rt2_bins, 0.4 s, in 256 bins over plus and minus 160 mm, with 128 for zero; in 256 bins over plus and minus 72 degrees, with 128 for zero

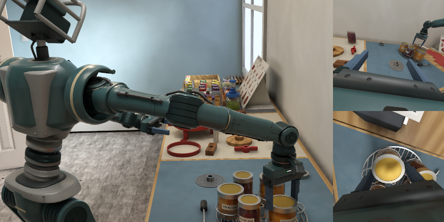R 289 -712 99, -1 -1 -100, -91 42 1, 82. L 499 -144 167, 24 -97 -9, -97 -25 1, 108. Base. Camera -719 -1131 699, 74 61 -28, 63 -78 -5

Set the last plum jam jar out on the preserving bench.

0 128 128 127 128 128 128 37 128 129 128 128 128 128 4 128 128 128
